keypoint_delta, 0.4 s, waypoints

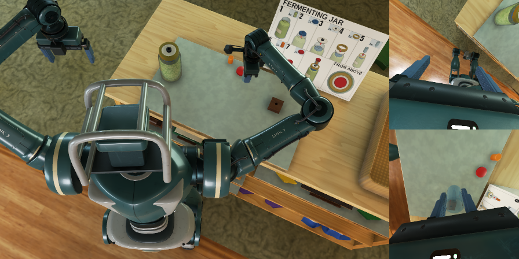R 200 1111 689, 0 100 1, 1 -1 100, 35. L -365 874 598, 0 100 0, 100 0 -2, 110. Base. Camera 1292, 0 92 39, 100 0 0

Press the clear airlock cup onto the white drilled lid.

R368447547500500511497500490 L500500500 B500500500
